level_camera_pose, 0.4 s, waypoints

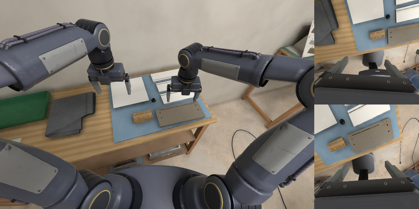R 112 480 385, 0 100 0, 100 0 -1, 110. L -173 402 365, 0 100 0, 100 0 -1, 110. Base. Head 1 53. Camera 755, 0 80 59, 100 0 0
R528620346500600500600500499110 L457600341500600500600500499110 B500500500 E500500

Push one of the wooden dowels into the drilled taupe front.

L456600341500600500600500499110 B511471516
